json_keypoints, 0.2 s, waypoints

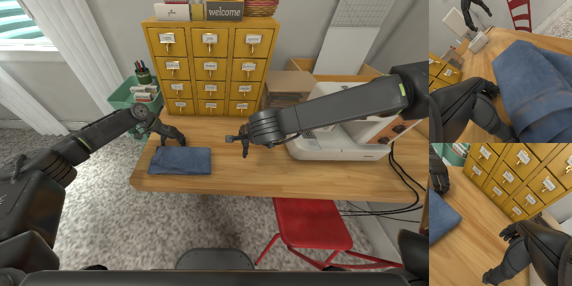R 461 -99 880, 0 0 -100, 100 0 0, 72, tips 12 -3 104, 18 82 105, 3 81 105, -11 82 103, -24 82 89. L 558 191 765, 0 0 -100, -6 100 0, 76, tips 12 5 104, 18 -84 105, 3 -83 105, -11 -84 103, -23 -82 89. Base. Camera 132 1 1268, 66 0 -75, 0 -100 0
{"right": {"points": [461.5, -99.8, 999.7, 415.6, -99.1, 879.8, 507.2, -99.4, 879.7], "thumb": [12.0, -2.7, 104.0], "index": [17.7, 81.7, 105.5], "middle": [3.1, 81.2, 105.2], "ring": [-10.7, 81.6, 102.6], "little": [-23.6, 82.0, 88.9]}, "left": {"points": [558.2, 191.2, 885.2, 555.4, 239.3, 765.2, 560.7, 143.3, 765.1], "thumb": [12.2, 5.2, 104.2], "index": [17.7, -83.6, 105.3], "middle": [3.0, -83.3, 105.1], "ring": [-10.6, -84.0, 102.6], "little": [-22.9, -81.9, 88.9]}, "base": [0.0, 0.0, 0.000]}

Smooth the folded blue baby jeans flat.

{"right": {"points": [461.4, -99.8, 999.9, 415.7, -99.1, 879.9, 507.0, -99.5, 879.9], "thumb": [12.1, -2.6, 104.1], "index": [17.6, 81.2, 105.4], "middle": [3.2, 81.4, 105.2], "ring": [-10.7, 81.8, 102.6], "little": [-23.5, 82.2, 88.9]}, "left": {"points": [555.1, 191.5, 885.3, 552.4, 239.5, 765.4, 557.7, 143.8, 765.3], "thumb": [12.3, 4.5, 104.3], "index": [17.8, -83.1, 105.3], "middle": [3.1, -83.0, 105.1], "ring": [-10.6, -83.6, 102.5], "little": [-23.2, -83.8, 88.7]}, "base": [-0.2, -0.1, 0.000]}
